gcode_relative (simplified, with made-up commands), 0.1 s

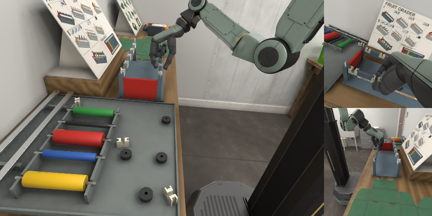R 467 -259 962, 3 27 -96, 100 -10 1, 10, tips 20 36 149, 21 76 150, 8 54 77, -14 52 68. Base. Camera 485 516 1268, -4 -83 -55, -100 0 8

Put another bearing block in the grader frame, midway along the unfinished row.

G91 G1 X0.0 Y-0.1 Z3.9 A0.0 B0.0 C0.0 S9.6
M100 (middle) 0.0 -0.5 1.7
M100 (ring) 0.0 0.2 1.0
